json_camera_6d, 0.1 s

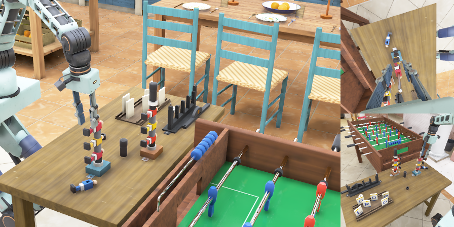R -267 20 1564, 2 83 56, -90 -23 37, 37. Base. Camera 931, 4 -90 -44
{"arm": {"position": [-0.267, 0.020, 1.564], "rotation": [-0.437, 0.512, -0.739, -0.899, -0.230, 0.373], "gripper": 0.037}, "base": [0.000, 0.000, 0.000]}

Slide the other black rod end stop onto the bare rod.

{"arm": {"position": [-0.300, 0.001, 1.567], "rotation": [-0.423, 0.552, -0.719, -0.905, -0.221, 0.363], "gripper": 0.046}, "base": [0.000, 0.000, 0.000]}
